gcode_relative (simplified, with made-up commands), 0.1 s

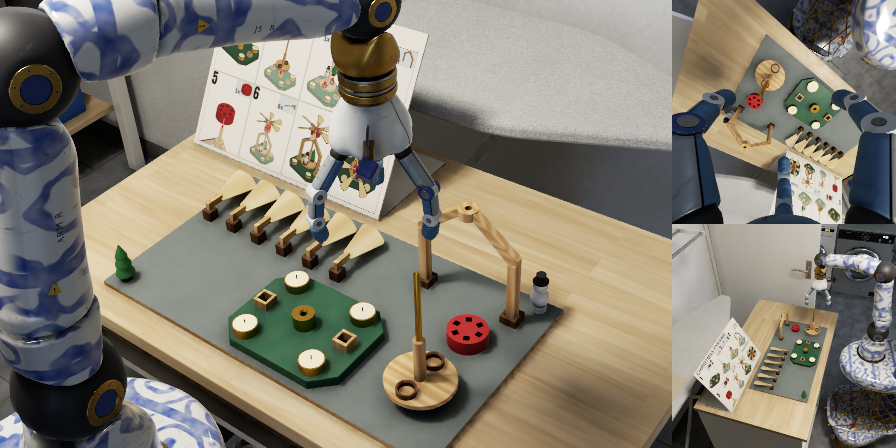R 379 -185 307, 0 0 -100, 9 100 0, 118, tips 0 -67 147, 58 33 147, -58 33 147. Base. Camera -375 -594 959, 67 41 -61, 47 -88 -8

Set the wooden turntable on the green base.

G91 G1 X3.7 Y-8.2 Z-20.3 A0.2 B0.0 C-2.5 S103.1
M100 (thumb) 0.0 3.0 0.1
M100 (index) -2.3 -1.3 0.0
M100 (middle) 2.3 -1.3 0.0
